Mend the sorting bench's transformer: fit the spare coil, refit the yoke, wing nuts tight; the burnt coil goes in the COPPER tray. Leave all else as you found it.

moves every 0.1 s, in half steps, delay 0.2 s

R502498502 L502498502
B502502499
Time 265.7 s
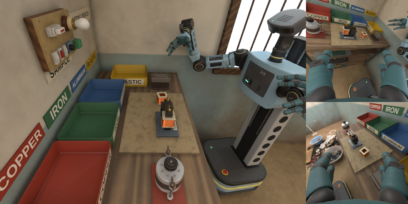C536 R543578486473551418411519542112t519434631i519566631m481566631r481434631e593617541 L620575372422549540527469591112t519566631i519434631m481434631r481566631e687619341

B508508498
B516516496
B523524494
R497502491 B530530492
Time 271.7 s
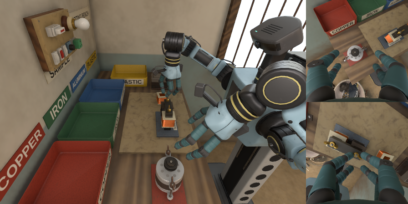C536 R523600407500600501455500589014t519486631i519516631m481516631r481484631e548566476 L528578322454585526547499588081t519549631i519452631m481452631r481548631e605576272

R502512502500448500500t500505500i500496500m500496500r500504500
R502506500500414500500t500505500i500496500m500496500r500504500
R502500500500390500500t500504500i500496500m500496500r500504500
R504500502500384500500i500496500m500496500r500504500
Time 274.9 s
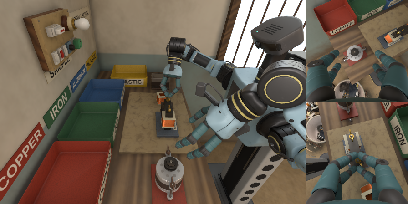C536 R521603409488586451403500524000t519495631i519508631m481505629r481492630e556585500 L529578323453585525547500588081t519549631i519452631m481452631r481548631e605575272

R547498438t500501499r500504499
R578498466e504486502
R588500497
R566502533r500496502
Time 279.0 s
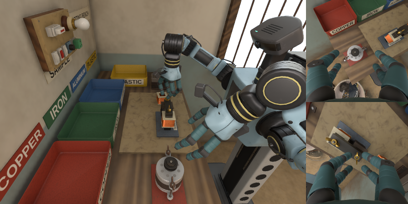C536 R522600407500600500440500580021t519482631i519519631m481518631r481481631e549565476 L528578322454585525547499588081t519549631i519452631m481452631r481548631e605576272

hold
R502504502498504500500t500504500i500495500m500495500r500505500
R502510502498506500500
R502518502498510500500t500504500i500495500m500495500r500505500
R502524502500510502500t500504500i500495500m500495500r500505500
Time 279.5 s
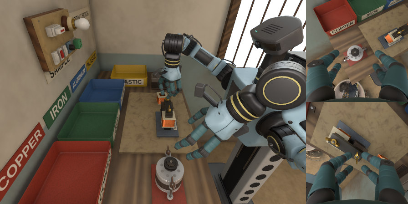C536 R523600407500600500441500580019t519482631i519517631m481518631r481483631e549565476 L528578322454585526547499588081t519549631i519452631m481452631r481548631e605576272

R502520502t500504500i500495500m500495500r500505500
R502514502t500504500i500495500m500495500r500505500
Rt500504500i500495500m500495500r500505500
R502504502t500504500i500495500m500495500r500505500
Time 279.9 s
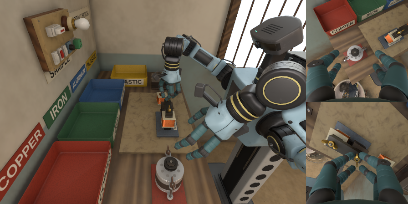C536 R523603407500600500445500583008t519488631i519511631m481512631r481489631e549566477 L528578322454585526547499588081t519549631i519452631m481452631r481548631e605576272

Rt500505500i500498500m500499500r500501500
Rt500502499i500496498m500495498r500505498
Rt500505497i500491495m500490495r500510495
Rt500506497i500488494m500487494r500512494
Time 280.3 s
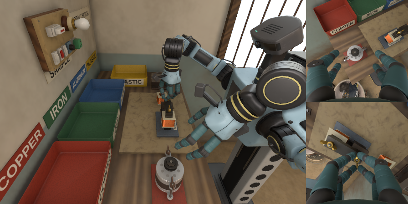C536 R523604407500600500445500584001t519491631i519508632m481509632r481492632e549567477 L528578322454585526547499588081t519549631i519452631m481452631r481548631e605576272

Rt500506497
Rm500489495
R502498500i500490495
R502494500500498500500
R502486502500492500500
R502476502498486500500
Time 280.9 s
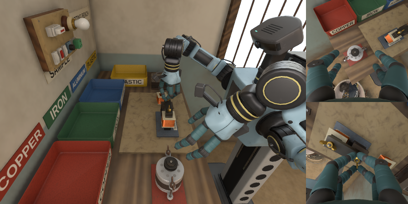C536 R522604407500600500445500584000t519492630i519507631m481508631r481493631e549567477 L528578322454585526547499588081t519549631i519452631m481452631r481548631e605576272

R500468502498474500500
R494464502500462500500
R484472503500444500500
R470488502500424500500e495498484
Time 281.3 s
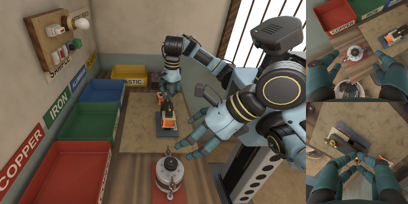C536 R522601407500600499440500580000t519492630i519507631m481508631r481493631e549566476 L528578322454585526547499588081t519549631i519452631m481452631r481548631e605576272

R456506504500402500500e495500484
R446518503500386502500e491508482
R440524503500378502500e483522479
R438528503500374502500e479530475
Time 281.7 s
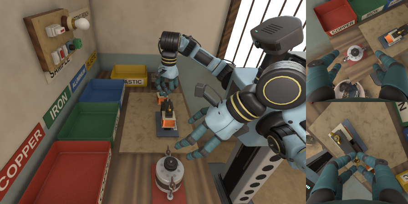C536 R518598407501600500414501551000t519492630i519507631m481508631r481493631e548566474 L528578322454585525547499588081t519549631i519452631m481452631r481548631e605576272

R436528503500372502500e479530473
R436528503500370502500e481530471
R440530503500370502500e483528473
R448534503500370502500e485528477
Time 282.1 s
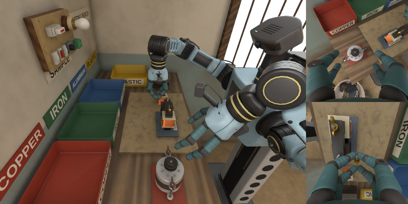C536 R508603407501600500401501484000t519492630i519507631m481508631r481493631e545570470 L528578322454585525547499588081t519549631i519452631m481452631r481548631e605576272

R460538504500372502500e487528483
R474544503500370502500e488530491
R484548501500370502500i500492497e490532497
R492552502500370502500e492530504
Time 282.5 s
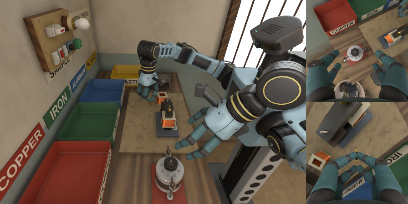C536 R498608407501600500437500422000t519494630i519504629m481506630r481495630e543574466 L528578322454585525547499588081t519549631i519452631m481452631r481548631e605576272

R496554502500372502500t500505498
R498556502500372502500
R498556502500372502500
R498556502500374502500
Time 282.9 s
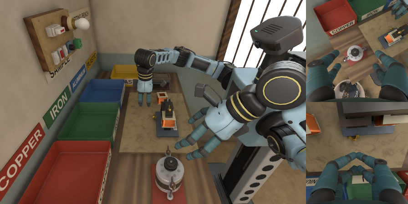C536 R496617407500600500505500400000t519493630i519505630m481506630r481495630e541579467 L528578322454585526547499588081t519549631i519452631m481452631r481548631e605576272

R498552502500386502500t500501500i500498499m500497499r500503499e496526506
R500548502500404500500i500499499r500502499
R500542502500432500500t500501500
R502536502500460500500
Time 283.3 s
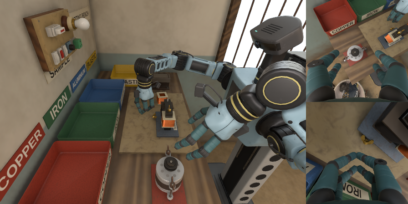C536 R495626407500600500569500427000t519493630i519505630m481506631r481495630e540585468 L528578322454585526547499588081t519549631i519452631m481452631r481548631e605576272

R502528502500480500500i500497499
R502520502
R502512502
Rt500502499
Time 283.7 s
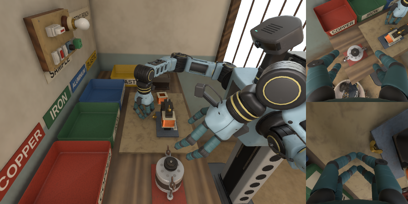C536 R495633407500600500588500452000t519492631i519506630m481507631r481494630e540588469 L528578322454585526547499588081t519549631i519452631m481452631r481548631e605576272

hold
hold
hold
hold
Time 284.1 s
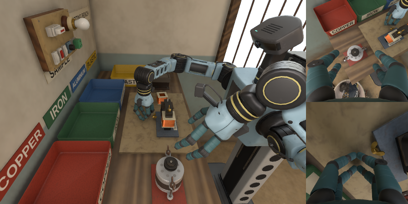C536 R495634407500600500588500453000t519492630i519506630m481507631r481494630e540589469 L528578322454585526547499588081t519549631i519452631m481452631r481548631e605576272

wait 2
R502490502t500501500i500498499m500498499r500502499
R502478502500502500500t500495500i500505500m500505500r500495500
R504454500500508500500t500490501i500512501m500512501r500488501
R508428496500516502500t500489501i500514501m500513501r500486501
R514396493500528500500t500492500m500510500e507450482
R521374489500538500500r500495500e509438474
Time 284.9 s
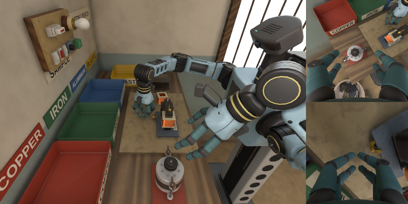C536 R495630407500600500587500451010t519486631i519512631m481513631r481487631e540587468 L528578322454585525547499588081t519549631i519452631m481452631r481548631e605576272

R533368482500548500500m500502500e516424471
R549376473500552500500e520422471
R572400456500554500500e525422475
R591426443500554500500e525430475
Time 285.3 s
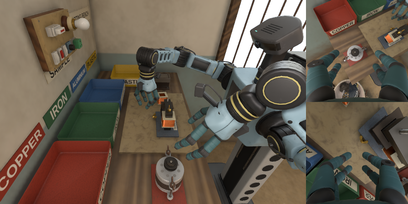C536 R498610405500600500574500433024t519480631i519520631m481520631r481480631e541578465 L528578322454585525547499588081t519549631i519452631m481452631r481548631e605576272

R604450433500552500500e523444475
R604466433498546498500e519458473
R587478446498536498500
R562486461498526498500
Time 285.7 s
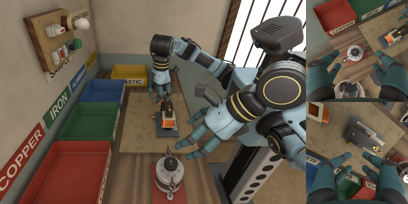C536 R513598395499600500551501414024t519480631i519520631m481521632r481480631e545566461 L528578322454585525547499588081t519549631i519452631m481452631r481548631e605576272

R537492480
hold
hold
hold
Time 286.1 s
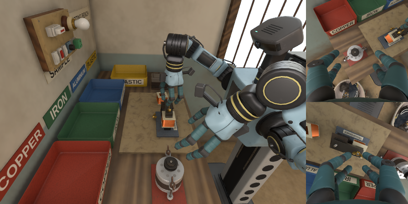C536 R522596389499600500538500408024t519480631i519520631m481521632r481480631e547562458 L528578322454585526547499588081t519549631i519452631m481452631r481548631e605576272

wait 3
R502506502t500504501i500495500m500494500r500506500
R502512502
R502522502t500505500i500495500m500494500
R502530500t500506500i500494500m500494500r500506500
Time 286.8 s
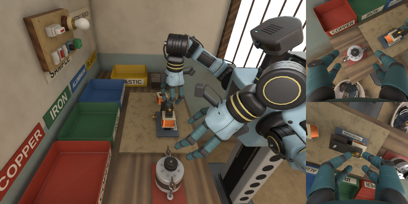C536 R523596388500600500538500408021t519482631i519518631m481518632r481482631e547562458 L528578322454585526547499588081t519549631i519452631m481452631r481548631e605576272

R502536500t500506500i500495500m500494500r500506500
R502538502t500506500i500495500m500494500r500506500
R502532502t500506500i500494500m500494500r500506500
R502526502500496500500t500506500i500495500m500494500r500506500
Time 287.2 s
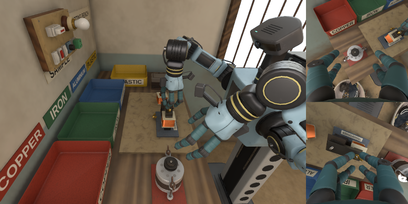C536 R523601388500600500538500408008t519489632i519512631m481511632r481489631e546564459 L528578322454585526547499588081t519549631i519452631m481452631r481548631e605576272

R502516502500476500500i500494500
R502510502500448500500t500503498i500496498m500495498r500504498e494510500
R502504502500412500500t500506497i500491496m500490496r500510496e494512500
R502502502500384500500t500505498i500494497m500493497r500507497
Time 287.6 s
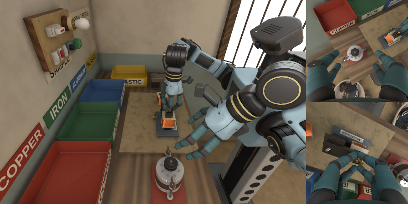C536 R523605388500600500544500410000t519494632i519508632m481507632r481493632e545566460 L528578322454585526547499588081t519549631i519452631m481452631r481548631e605576272

R504500502500378500500i500494498m500493497
R500498504498390502500t500508497i500489495m500488494r500512494
R486496507484426509500t500511495i500483492m500482491r500518491e494520530
R467492510463460514500t500510495i500485493m500484492r500516492e499524562
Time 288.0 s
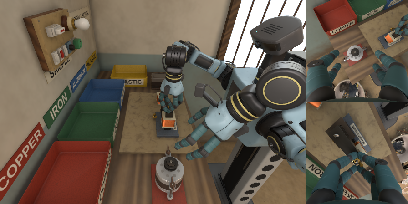C536 R523606388500600500587500451000t519495631i519507631m481506632r481494632e544569460 L528578322454585526547499588081t519549631i519452631m481452631r481548631e605576272

R456490498449486515500t500507497i500487494m500487494r500513494
R457490482443496517500t499508496i500486493m500486493r500514493
R484490459441500517500t499510495i500483491m500483491r500517491
R521492449443500515500t500509495i500484492m500484492r500516492
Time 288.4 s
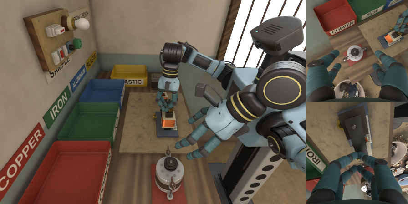C536 R518605388495598480597500474000t519496631i519507631m481506631r481494631e543573467 L528578323454585526547499588081t519549631i519452631m481452631r481548631e605576272

R562492459457500510500t500510495i500484492m500483491
R587496480i500484492m500482491r500517491e512508543
R581500514t500512494
R554500547i500484492
